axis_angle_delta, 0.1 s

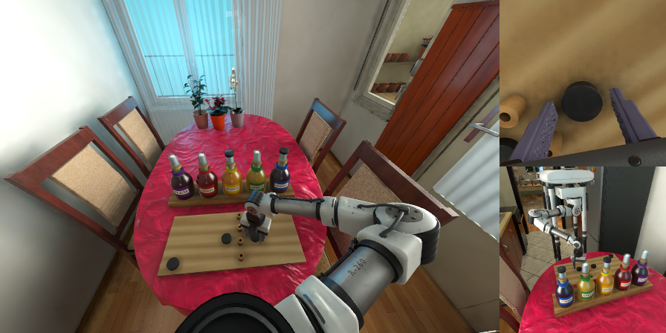R 594 -110 789, 1 -1 -100, -53 -85 0, 58. Base. Head -11 40. Camera 253 -17 1464, 75 -15 -64, -20 -98 0

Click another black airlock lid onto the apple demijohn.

position: 0.0 0.0 -0.6; rotation: -0.10 -0.98 0.18 0.1
base: 0.0 0.0 0.0
